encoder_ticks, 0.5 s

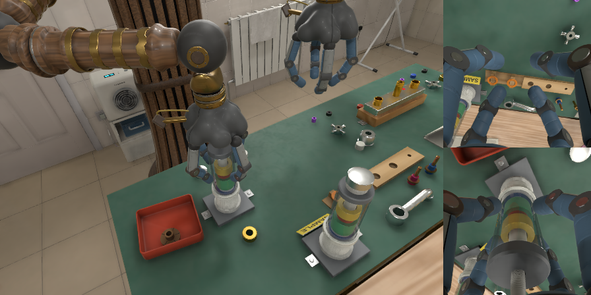R joints 21 80 -91 86 80 -88 -52, 720 5 151, 0 1 -100, -46 89 1, 61, tips 0 -40 179, 40 0 179, 0 40 179, -40 0 179. L joints 58 82 -83 112 85 -100 31, 631 293 258, 0 0 -100, -92 39 0, 52, tips 0 36 179, 36 0 179, 0 -35 179, -36 0 179. Torso joints 397. Base. Camera 1146 -83 601, -73 16 -67, 30 95 -10
2286,2954,1018,3028,2957,1046,1460,61,0,-40,179,40,0,179,0,40,179,-40,0,179,2708,2982,1106,3328,3018,914,2397,52,0,36,179,36,0,179,0,-35,179,-36,0,179,397,0,0,2048

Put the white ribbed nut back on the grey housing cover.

2282,2953,1019,3025,2957,1046,1460,61,0,-40,179,40,0,179,0,40,179,-40,0,179,2707,2982,1106,3328,3018,914,2397,52,0,36,179,35,0,179,0,-35,179,-36,0,179,397,0,0,2048
